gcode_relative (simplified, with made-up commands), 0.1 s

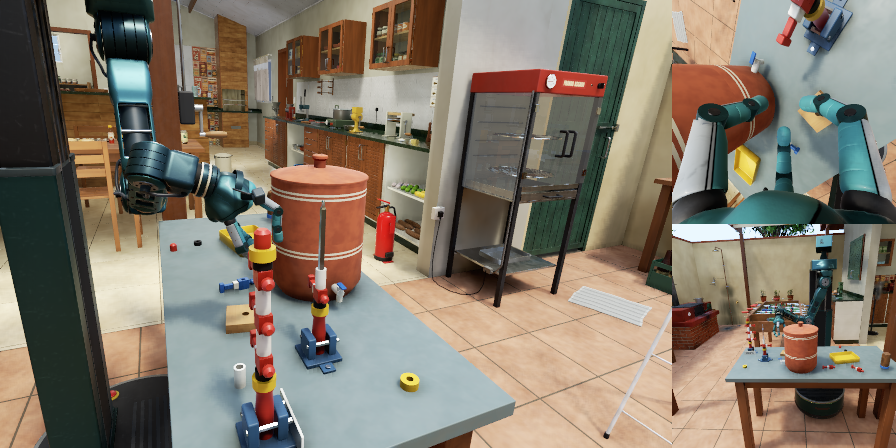R 298 -367 187, 53 6 -84, -85 7 -53, 43, tips 0 -30 152, 26 15 152, -26 15 153. Base. Camera 127 -1066 456, 40 87 -30, 91 -41 4

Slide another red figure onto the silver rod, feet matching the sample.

G91 G1 X-0.5 Y23.9 Z-1.1 A-3.9 B-0.1 C3.9 S42.7
